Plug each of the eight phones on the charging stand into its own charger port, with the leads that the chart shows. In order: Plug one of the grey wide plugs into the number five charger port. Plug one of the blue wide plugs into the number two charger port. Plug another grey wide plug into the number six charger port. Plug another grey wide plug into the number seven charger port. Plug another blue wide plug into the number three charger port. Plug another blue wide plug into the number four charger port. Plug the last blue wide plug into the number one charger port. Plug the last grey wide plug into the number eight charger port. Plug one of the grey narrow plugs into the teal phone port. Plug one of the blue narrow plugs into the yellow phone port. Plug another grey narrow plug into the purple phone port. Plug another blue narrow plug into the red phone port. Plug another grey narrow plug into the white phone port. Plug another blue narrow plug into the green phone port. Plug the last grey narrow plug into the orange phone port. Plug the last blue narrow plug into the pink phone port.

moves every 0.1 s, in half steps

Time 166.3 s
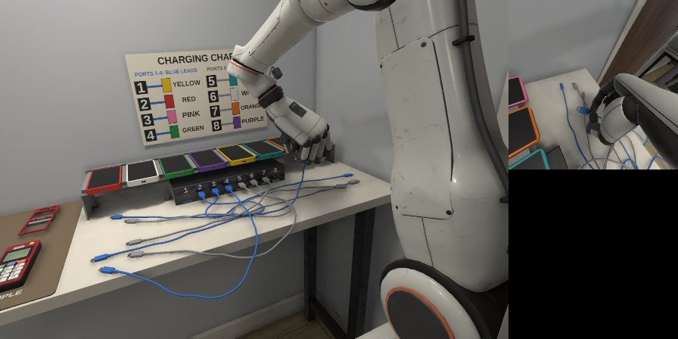C521 R526566429502596528588511455000t524558655i528576657m509563590r486561580l468559573e537477331

R446484494499464504500i502482489
R440488486497462503500t503518490
R433492477498464502500t503517491i502483490
R423496468500462502500t504519489i504482488
R419500461500464502500t505520488i504481487m500501500
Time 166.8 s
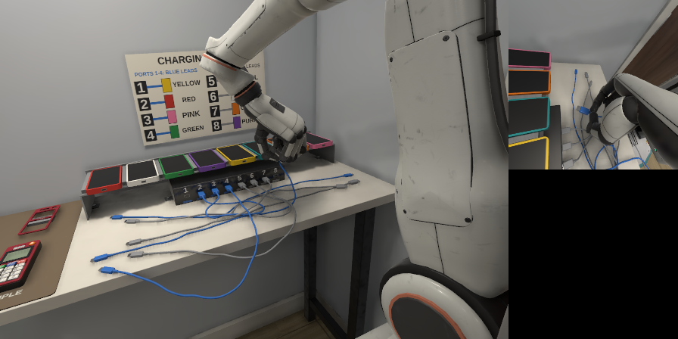C521 R510564426493596525598512484000t523559655i527576658m509563589r486561580l469559573e537476324

R415502458497464503500i503480487
R415504458497462503500t504518490i503482489l500501499
R413506458497462503500t505519489i504481488
R411510458497464503500t504520488i503480487
R411516458498468502500i503480487
